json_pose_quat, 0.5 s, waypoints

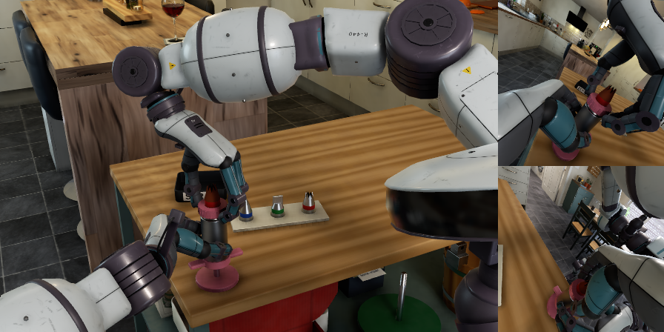R 694 100 161, 0 1 -100, -85 -52 -1, 51, tips 21 22 153, 29 93 155, 6 93 154. L 696 107 84, 22 -86 -47, -97 -25 0, 39, tips 22 -26 153, 29 -85 155, 6 -85 154. Camera -120 368 647, 83 -34 -44, -39 -92 -3
{"right": {"position": [0.694, 0.100, 0.161], "rotation": [0.006, -0.873, 0.488, 0.001], "gripper": 0.051, "thumb": [0.021, 0.022, 0.153], "index": [0.029, 0.093, 0.155], "middle": [0.006, 0.093, 0.154]}, "left": {"position": [0.696, 0.107, 0.084], "rotation": [0.316, 0.678, -0.522, 0.409], "gripper": 0.039, "thumb": [0.022, -0.026, 0.153], "index": [0.029, -0.085, 0.155], "middle": [0.006, -0.085, 0.154]}}

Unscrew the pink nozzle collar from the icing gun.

{"right": {"position": [0.693, 0.100, 0.161], "rotation": [0.005, -0.821, 0.571, 0.004], "gripper": 0.045, "thumb": [0.021, 0.021, 0.153], "index": [0.029, 0.089, 0.155], "middle": [0.006, 0.083, 0.154]}, "left": {"position": [0.695, 0.108, 0.085], "rotation": [0.317, 0.678, -0.522, 0.409], "gripper": 0.024, "thumb": [0.024, -0.058, 0.145], "index": [0.029, -0.064, 0.148], "middle": [0.006, -0.074, 0.151]}}
